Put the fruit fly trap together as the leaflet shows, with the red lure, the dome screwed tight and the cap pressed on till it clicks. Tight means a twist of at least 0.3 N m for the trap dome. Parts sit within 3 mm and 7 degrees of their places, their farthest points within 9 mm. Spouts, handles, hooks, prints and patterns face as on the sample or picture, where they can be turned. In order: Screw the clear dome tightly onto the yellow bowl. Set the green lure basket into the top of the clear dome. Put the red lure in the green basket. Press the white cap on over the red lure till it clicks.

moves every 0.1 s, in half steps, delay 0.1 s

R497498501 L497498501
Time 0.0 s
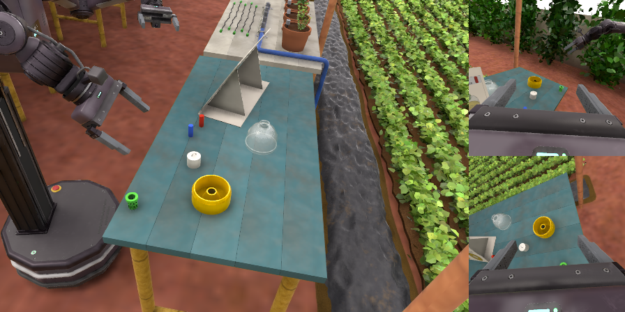C541 R459620400567573511481532407110e338558379 L447617548532507406406488467110e350629619

B503498496
B510494486
B521488472
B530482458
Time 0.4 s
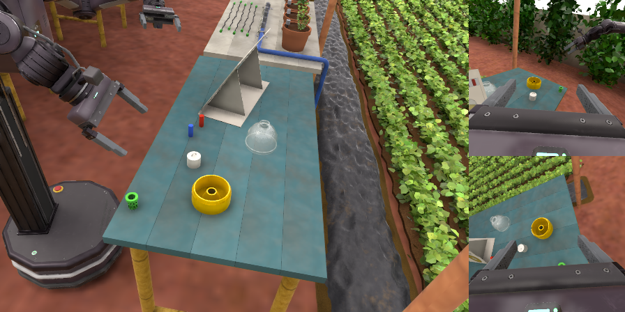C541 R458619396568573509479531407110e338558378 L451616544530507405405489470110e354629617

B538477447
B544473440
B547471435
B547470433
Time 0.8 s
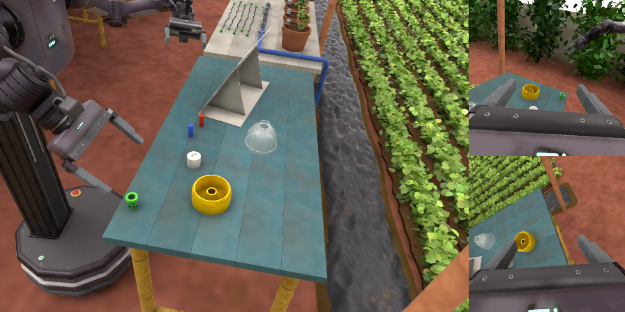C541 R459620367568573498463531412110e337558370 L477617513513507401402488486110e389629604

B546471434
B544473439
B538476446
B531481456
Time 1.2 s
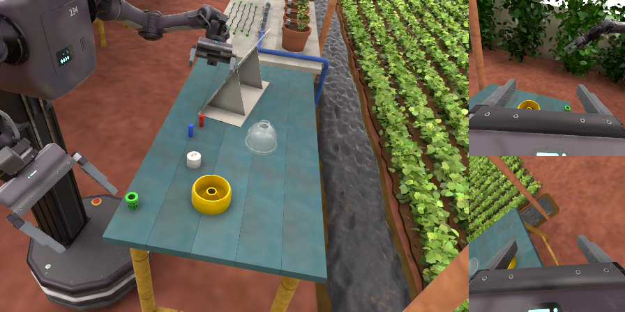C541 R452620333566573485447532421110e332557361 L498617473494507400401488506110e430629580

B523486468
B513493482
hold
hold
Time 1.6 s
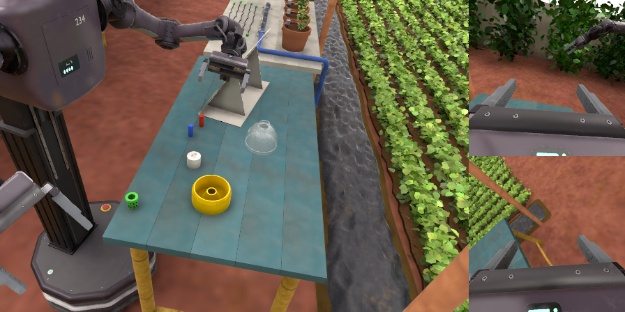C541 R447620319565573479440532426110e329557357 L504617455485507401402488514110e450629564

hold
hold
hold
hold
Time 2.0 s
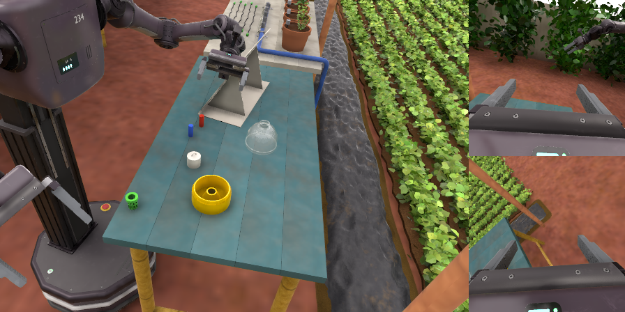C541 R446620321565573479441531426110e329558356 L504616457485507401402488514110e450629564

hold
hold
hold
hold
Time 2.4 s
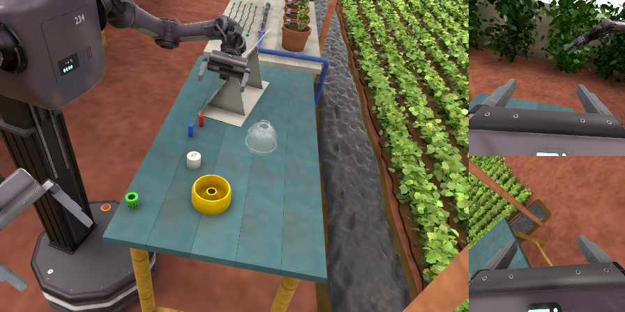C541 R447620320565573479441532426110e329558356 L504616456485507401402488514110e450629564

L503504503503498499460
L508508506508496497460
L517514512515490496460
L523522517519486495500
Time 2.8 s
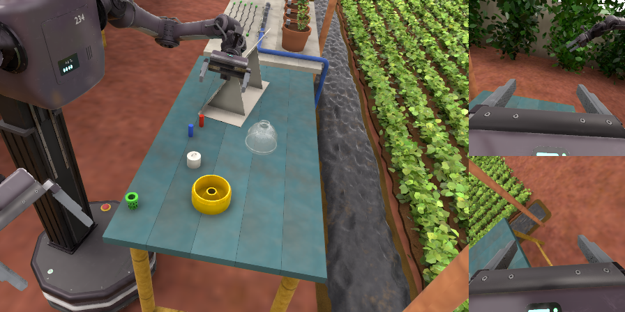C541 R447620320565573479441532426110e329558356 L505618457488512401401489511110e450628565

L530528522525484493500
L533530525529482493461
L535532526530480496500
L535534526529482497500
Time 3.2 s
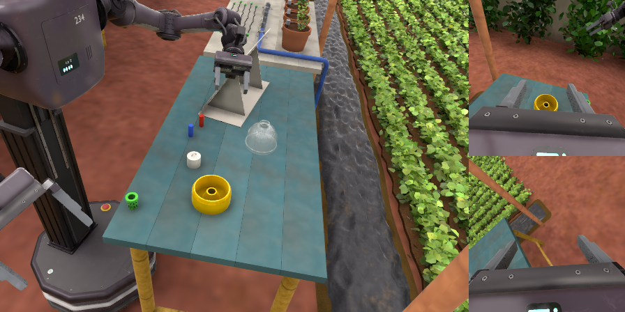C541 R447620320565573479441532426110e329558356 L513624462502531405400493496065e451623568

L535532526531482498500
L534532528531482498500
L533534529530482500500
L531534529530480502500
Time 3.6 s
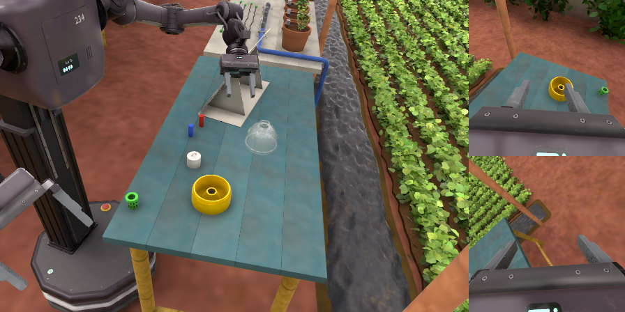C541 R447620320565573479441531426110e329558356 L521632467514552416402497481062e453617569

L529534528530478502500
L528536527530478502500
L526536526527478503500
L524536525526476505500
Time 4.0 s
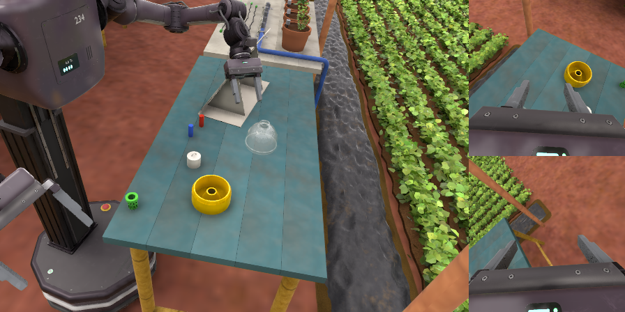C541 R447620320565573479441531426110e329558356 L528640473526569433406501465062e458615567

L523536527525476507500e528486481
L523534527525476508500e529478482
L522532531524474510500e532478477
L520532530523474512500e531482474
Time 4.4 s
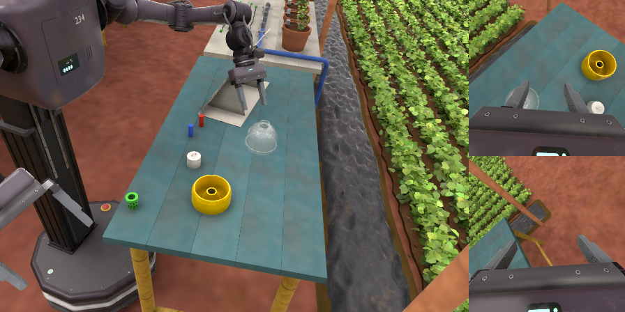C541 R447620320565573479441531426110e329558356 L533648479532582453414504449062e463612564

L520532530521474511500e531482472
L520532530520474513500e530486471
L519530532520474515500e532482466
L516530529517474516500e534466467
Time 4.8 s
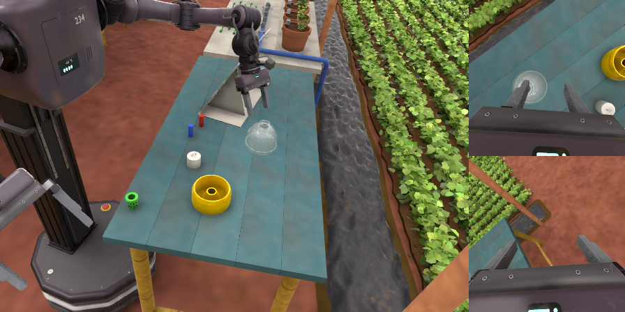C541 R447620320565573479441532426110e329558356 L538656485530592473426505433062e469608558

L516530529516474518500e534456467
L515530530514474519500e533454464
L516530529513474521500e531456457
L516530529511474520500e529462453
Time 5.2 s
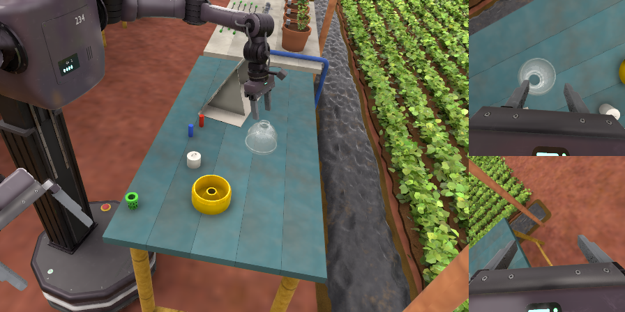C541 R447620320565573479441532426110e329558356 L542663492520597490440504420062e476599551

L514528528508476521500e529466447
L512528527508476521500e524472443
L510522522506480518500e524482443
L508516517503484514500e519484450
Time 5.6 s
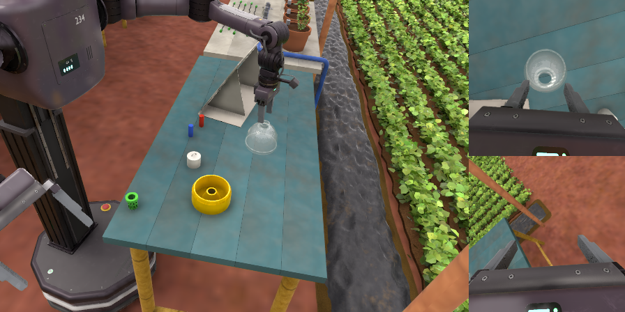C541 R447620320565573479441532426110e329558356 L546669497505600499455501411062e482592541

L504508511501490507500
hold
L497498503500500500500
L497500503
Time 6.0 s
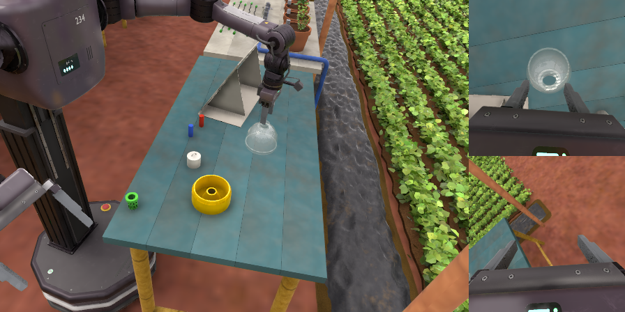C541 R447620320565573479441532426110e329558356 L547671499500600500461500408062e484590535

hold
hold
hold
L495498502
hold
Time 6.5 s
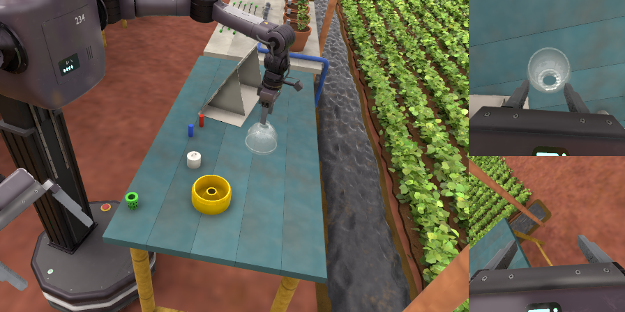C541 R447620320565573479441532426110e329558356 L547671499500600500461500408062e484590535

hold
hold
L497504501
L496510498
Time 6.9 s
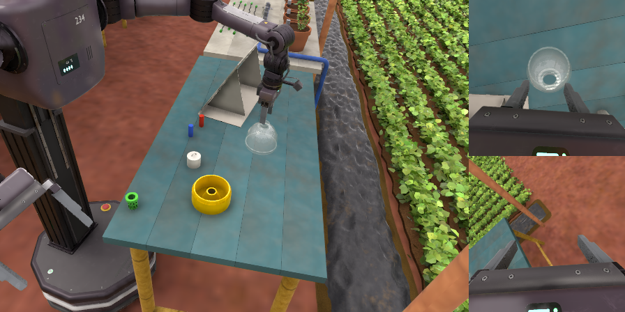C541 R447620320565573479441532426110e329558356 L547671499500600500461500408062e484590535

L496520498e502500490
L496526500e505494489
L496526500e505498489
L496524500e505504489
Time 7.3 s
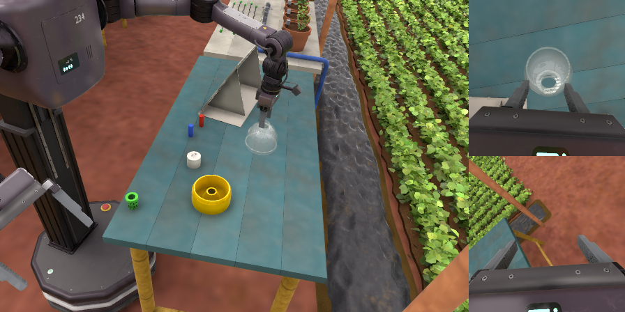C541 R447620320565573479441532426110e329557356 L546676498500600500461500408062e484589534

Re504510495 L497514501500500500500
hold
hold
L497496501500500500467
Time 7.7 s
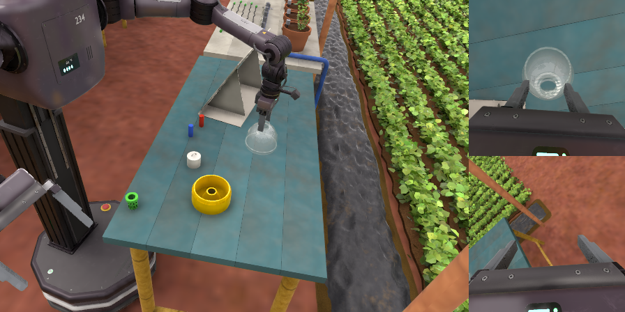C541 R447620320565573479441532426110e329558356 L546679498500600500461500408062e484591534

hold
hold
hold
hold
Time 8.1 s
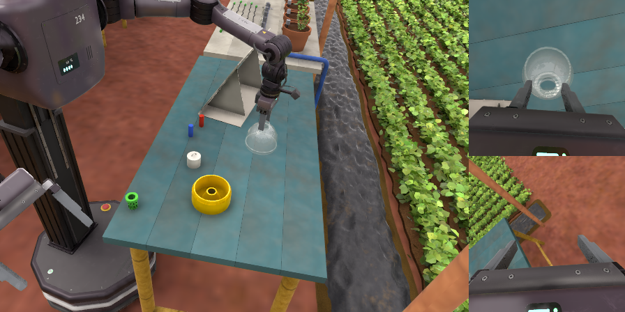C541 R446620320565573479441532426110e329558356 L546679498500600500461500408045e484590534

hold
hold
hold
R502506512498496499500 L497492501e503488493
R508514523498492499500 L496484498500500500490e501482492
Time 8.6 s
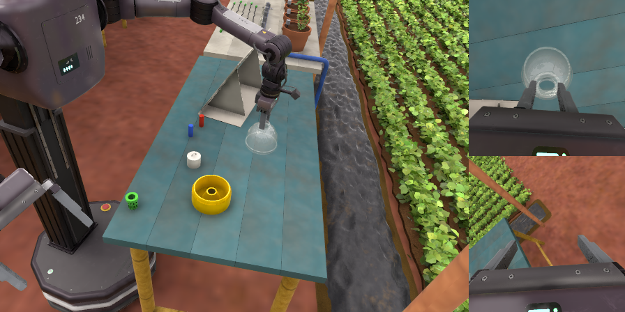C541 R447620320565573479441531426110e329558356 L546679498500600500461500408037e484590534

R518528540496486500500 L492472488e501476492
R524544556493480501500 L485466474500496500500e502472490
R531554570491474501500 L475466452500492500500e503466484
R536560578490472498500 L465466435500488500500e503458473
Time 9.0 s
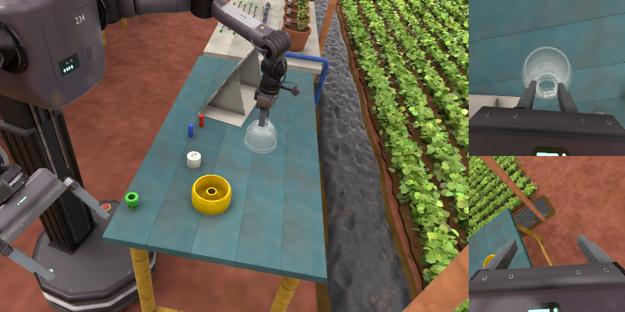C541 R451628330567573485451528418110e331559354 L544673494500600500463500407038e485585533

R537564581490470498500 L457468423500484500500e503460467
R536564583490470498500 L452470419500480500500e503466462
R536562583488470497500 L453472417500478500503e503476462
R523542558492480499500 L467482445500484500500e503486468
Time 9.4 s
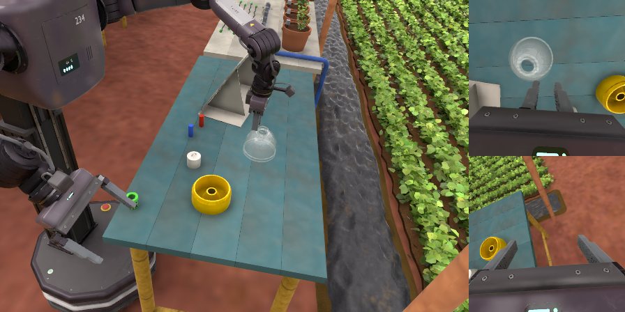C541 R460642348570571495471521407110e339566345 L535666476500600500475500403027e485576528

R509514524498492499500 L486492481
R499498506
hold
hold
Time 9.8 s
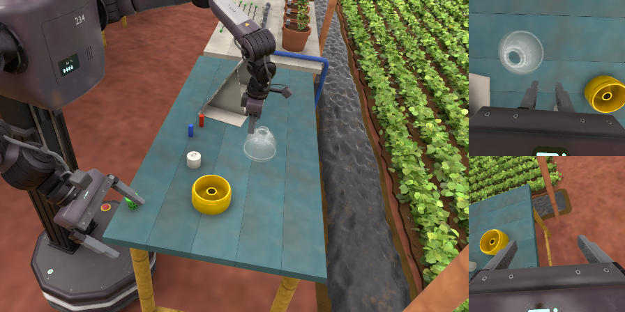C541 R463646353571571498478519405110e343571341 L532664471500600501480501402030e485574525

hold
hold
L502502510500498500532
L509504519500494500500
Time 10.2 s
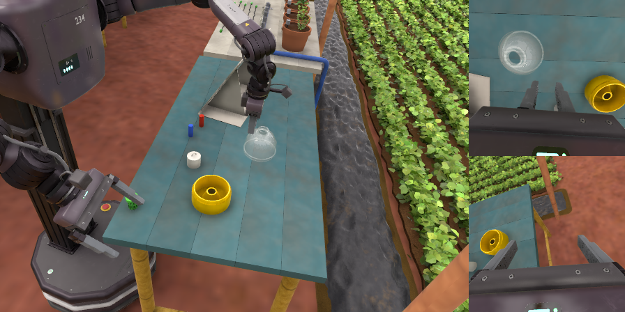C541 R463646353571571498477520405110e343571342 L532665471500600500480500402030e485574525

L518510534500490500500
R498498504 L528514547498484499500
L534518554498480499500
L537518557500476500500
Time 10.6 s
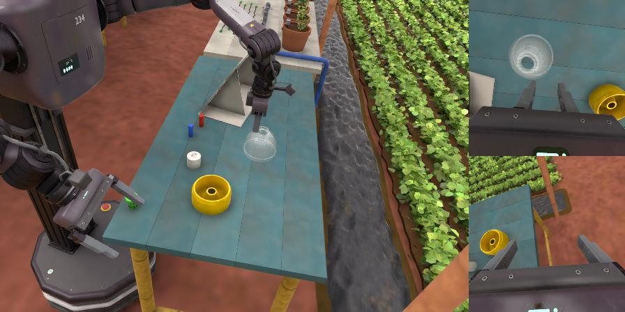C541 R463646353571571498477520405110e343571342 L538667479500600500490500401046e485576527

L533516549500478500500
L526512535500482500500
L514506519500490500500
hold
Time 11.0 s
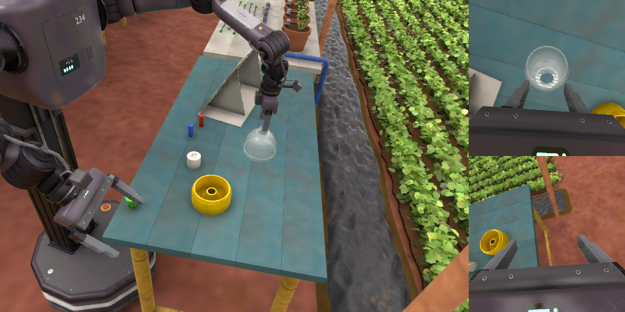C541 R463646353571571498477520405110e343571342 L545671488500600500505500400062e485579528

hold
hold
hold
hold
L497504503
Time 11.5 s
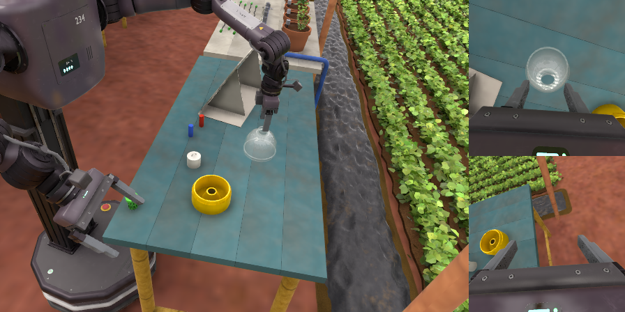C541 R463646353571571498477520405110e343571342 L545671488500600500505500400062e485579528

L497510501
L497520501
L497528501
L497530501
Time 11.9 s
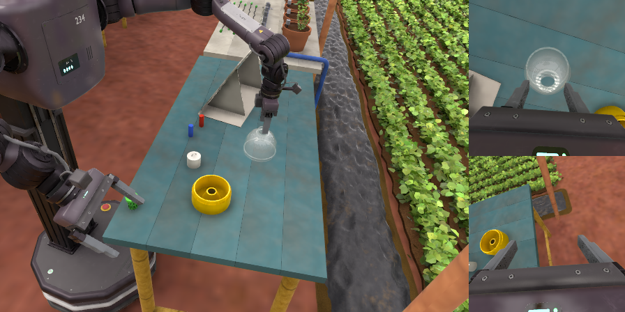C541 R463646353571571498477520405110e343571342 L545674488500600500505500400062e486581527

L497524501
L497514501
hold
hold
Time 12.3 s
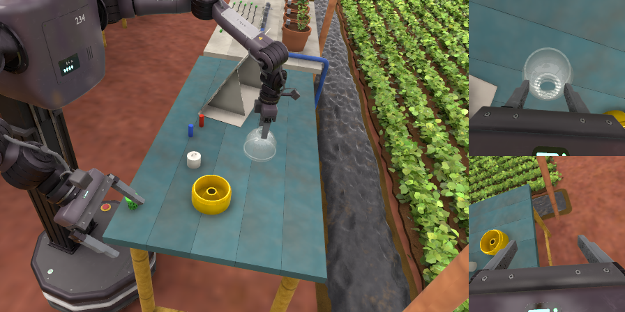C541 R463646353571571498477520405110e343571342 L545679488500600500505500400062e486583526

L497498501500500500468
hold
hold
hold
hold
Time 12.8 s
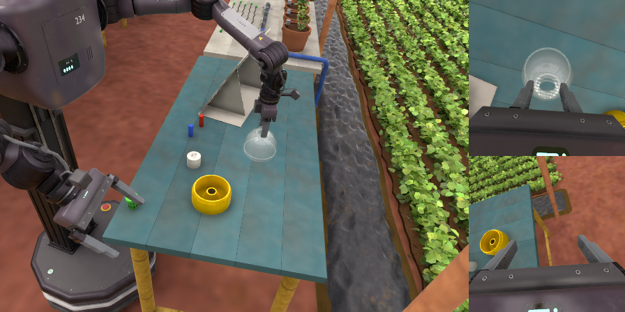C541 R463646353571571498477520405110e343571342 L545679488500600500505500400039e486583526

hold
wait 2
L497498503500500500490
R498500504
R502504512498498499500 L497490501
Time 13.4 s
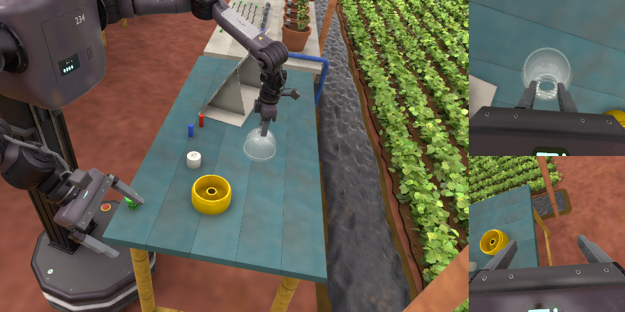C541 R463646353571571498477520405110e343571342 L545679488500600500505500400036e486583526

R504512521498494499500 L496482498500498500500
R513524536496490498500 L490470487499494497500
R520538554494484498500 L481460474500488500500
R526548567492480499500 L469456456500480500500
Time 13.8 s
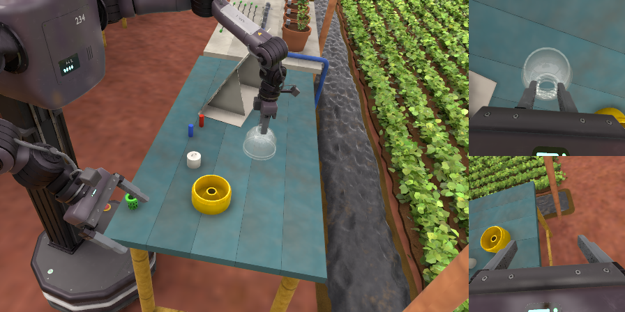C541 R465650359571570500483518403110e346575340 L543674486501600500508500400036e486582527

R529554574492478499500 L459456437500474500500e500474480
R530556578493478497500 L453462428500468500500e500468470
R528556577491478496500 L449466422500466500500e500466459
R528554577491478496500 L445470420499464502500e500474454
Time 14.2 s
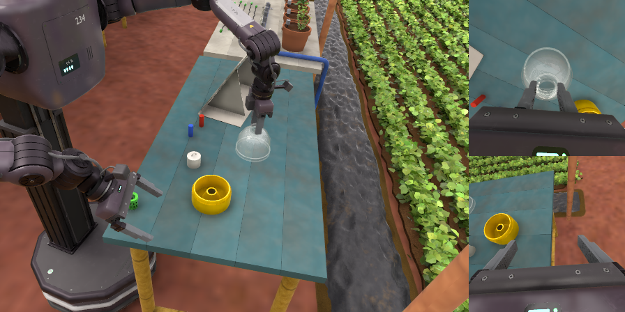C541 R472663375572569508500512401110e356592335 L535665471501600500529500404036e485576525

R529554580493478497500 L443472419499464502500e499478452
R529556580493478497500 L444478417500464500500e499484447
R529554580491478496500 L444482417500464500500e496482444
R526554581493480495500 L441488418500464500500e494486439
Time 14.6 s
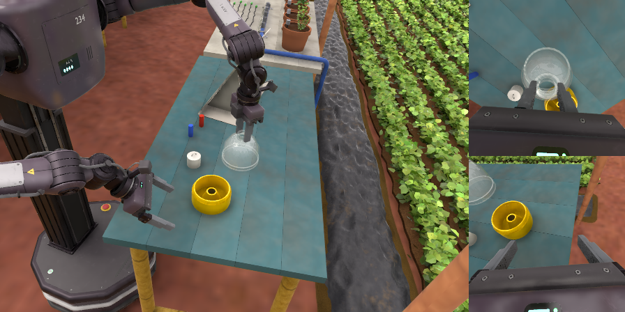C541 R479676393571568516517505402110e366612337 L523660453500600500554500416036e485570515

R524552582495484496500 L441490418500464500500e491486435
R522550581496490498500 L442496421500466500500e491496435
R519548578496492498500 L445500426498468499500e492506438
R514544569 L451502436497470501500e489500445
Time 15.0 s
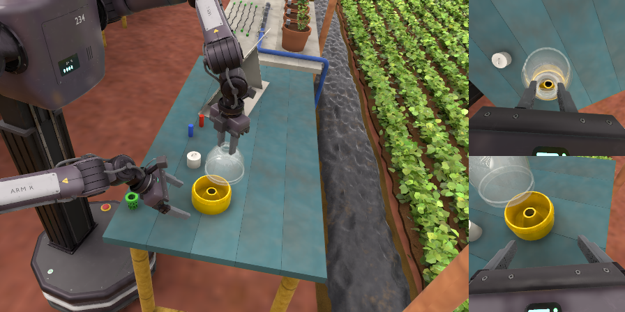C541 R485687410571568521528501404110e376628344 L510659434500600501574500433036e483567502

R511534555498498499500 L461498449499476502500e486496451
R506518531 L477498473500486500500
hold
L498498504
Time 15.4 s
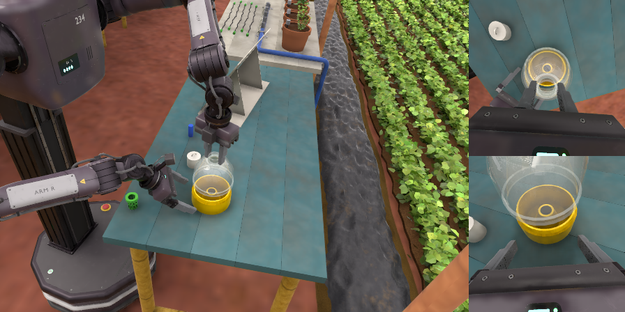C541 R487694420570568522530500405110e382637350 L503659425500600500584500445036e481567492

hold
hold
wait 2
R497498503 L498498504
hold
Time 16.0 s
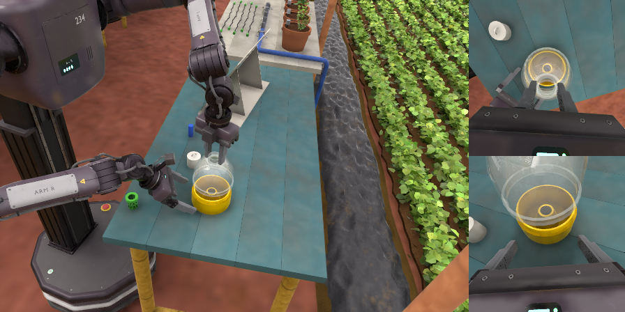C541 R487694419570568522530500405110e382637350 L504659425500600500583500445036e481567493

hold
L498498504
hold
R501500503 L498500504
R507504503 L497506501
R514508504 L497516497
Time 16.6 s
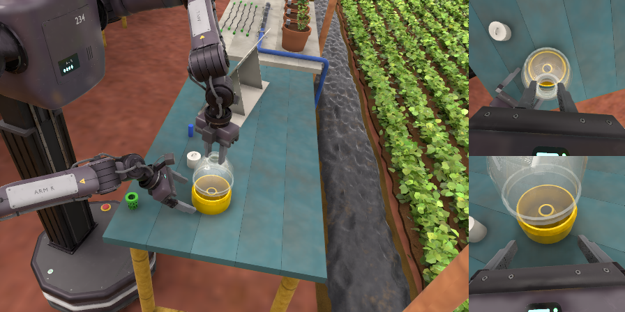C541 R487694420570568522530500404110e382637350 L504659425500600500583500445036e481567493

R520514504 L496522494
R523512503 L495522496
R521506507 L497520501
R517502507 L498516504
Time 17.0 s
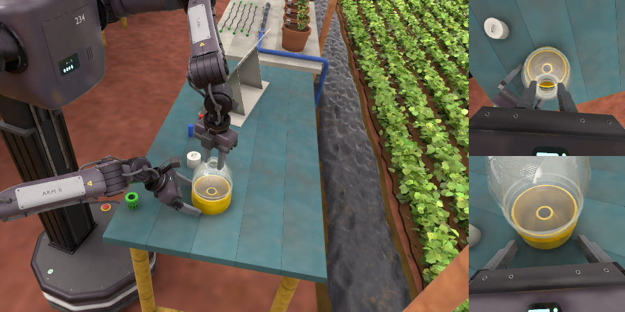C541 R491697420570568522530500405110e385639352 L503664424500600500583500445036e481570491

R512500507 L498514504
R511498505 L498510504500508500500
R511498505 L499510502500524500500
R509500504 L499510502500550500500
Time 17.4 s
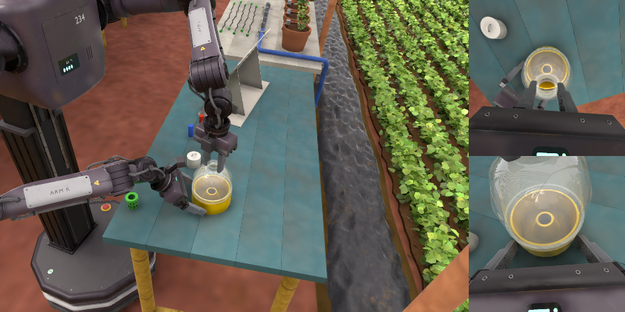C541 R495697421570568522530500405110e387640354 L503666424500600500582500443036e482571491

R506500502 L499510502501580498500e490482487
L499510502501600498500e487476486
L499508502501606498500e487478486
L497508501500606500500e487478486
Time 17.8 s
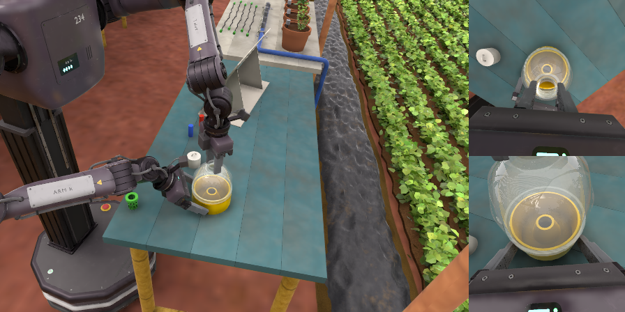C541 R496697422570568522530500405110e389640355 L503666424500600500550500413036e480567489

L497508501500606500500e490486487
L497508503500608500500e497498492
L497508503500608500500e500504496
L497508503500606500500e502508496
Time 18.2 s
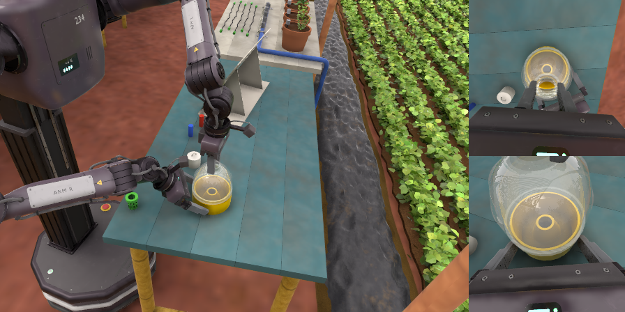C541 R496697421571567522530500404110e389640355 L503666424500600500462500407036e478563487

L497506501500606500500e502508496
L497506501500606500500e500506496
L495506502500608500500e499502497
L495506502500608500500e500504496
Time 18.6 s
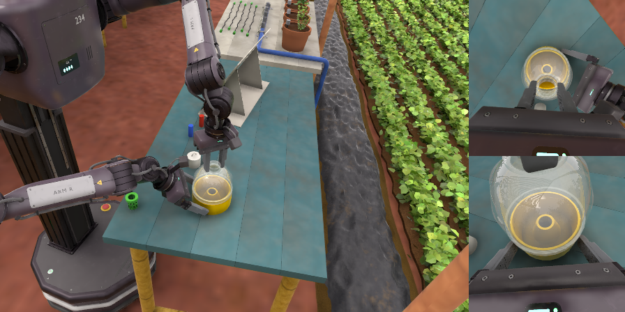C541 R496697421571567522530500404110e388640355 L504667424500600500407500462036e478563487

L495506502500606500500e502506496
L495506502500606500500e502506496
L495506502500608500500e500504496
L495504502500596500500e502508496
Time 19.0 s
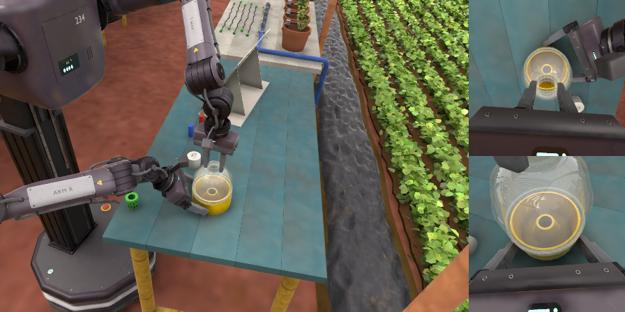C541 R496697421571568522530500404110e388640355 L504667424500600500409500541036e478563487

L495504502500576500500
L495504502499550502500
L495504502500524500500
hold
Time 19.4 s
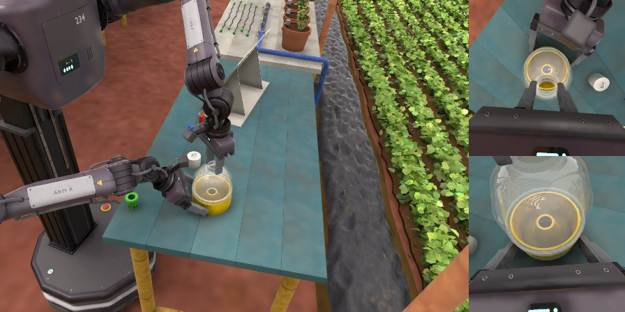C541 R496697421571568522530500404110e388640355 L504667424500600500445500584036e477562487

hold
R496498500 L495500502
R494498499 L495498502500502500513
R494498499 L497498503500500500500
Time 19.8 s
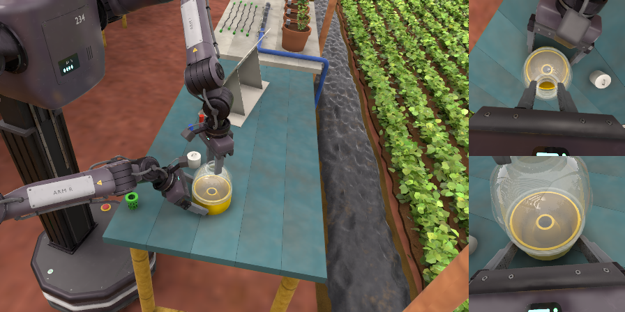C541 R496697421570568522530500404110e388640354 L503667424500600500448500585036e477561487

hold
hold
hold
hold
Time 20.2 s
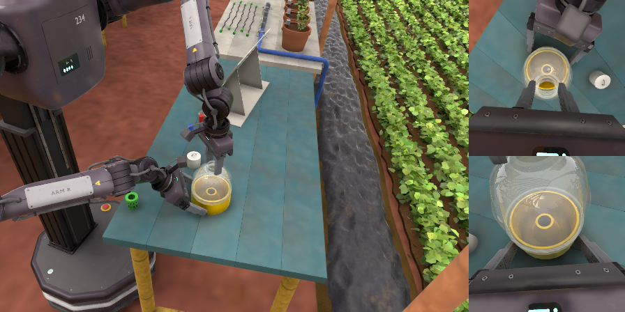C541 R495697421570568522530500404110e388640354 L503667424500600500448500585047e477561487

L499498502500496500500
L499498502500476500500
L497498503500452500500
L498500504500426500500
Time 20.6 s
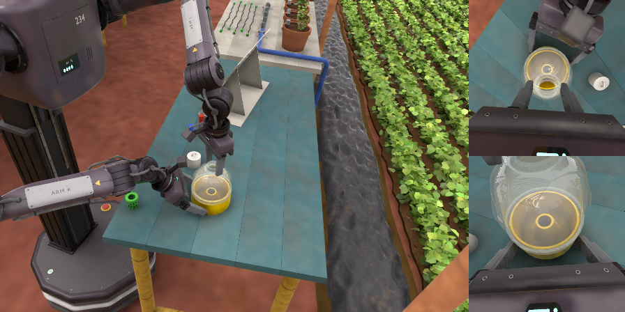C541 R495697421570568522530500405110e388640354 L503667424500600500445500583049e477562487

L498500504498406499500
L498500504500398500500
L498498504500398500500
R499500502 L499498502500398500500
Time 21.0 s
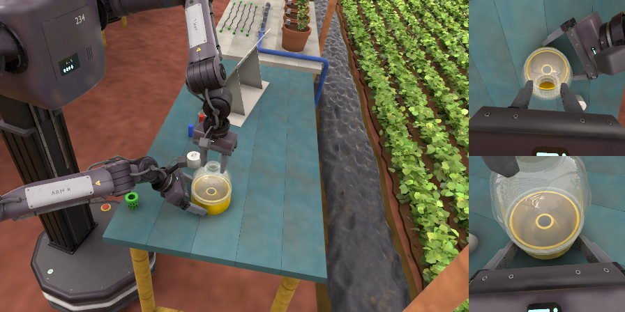C541 R495697421570568522530500405110e388640354 L503667424500600500404500528049e480567489

L497498501500396500500
L497500503500396500500
L498500504500398500500e504516502
L498498504500398500500e500506496
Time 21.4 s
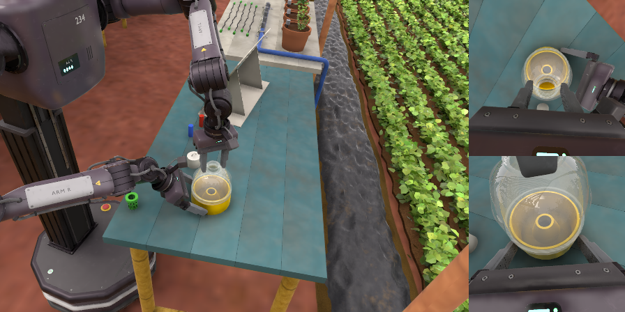C541 R495697421570568522530500405110e388640354 L503667424500600500413500451049e482574491

L499498502501396498500e497496497
L499498502501396498500e498500495
L497498501500398500500e500506496
L497500503498398499500e500502496
